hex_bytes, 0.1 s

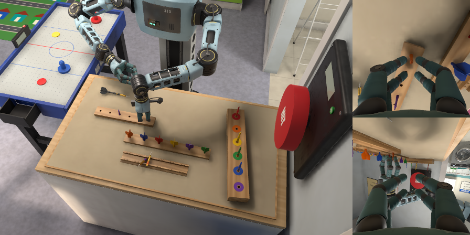R -214 1021 972, 74 22 -63, 63 9 77, 16, tips 19 -16 131, 19 16 131, -19 16 131, -19 -16 131. L -150 1083 785, 1 100 0, 7 -1 -100, 15, tips 19 16 131, 19 -16 131, -19 -15 131, -19 15 131. Base. Camera 1142, 0 81 58, 100 0 0

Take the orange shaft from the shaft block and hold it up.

800800800800800800DBB800800800800800800800800800800800800800800800800800800ED98007F480080080C80080080C800800800800800800800
